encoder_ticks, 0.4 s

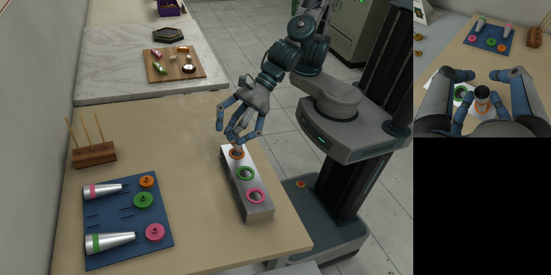R joints 74 -116 6 125 16 7 149, 518 81 163, 66 22 -72, -25 -83 -49, 50, tips 0 -33 156, 33 0 156, 0 36 157, -37 0 157. Torso joints 580. Base. Camera 816 672 735, -27 -70 -67, -94 34 2
2895,733,2115,3468,2227,2127,3748,50,0,-33,156,33,0,156,0,36,157,-37,0,157,580,0,0,2048

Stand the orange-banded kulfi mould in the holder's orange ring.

2910,714,2150,3524,2229,2020,3774,46,0,-33,156,33,0,156,0,33,156,-33,0,156,580,0,0,2048
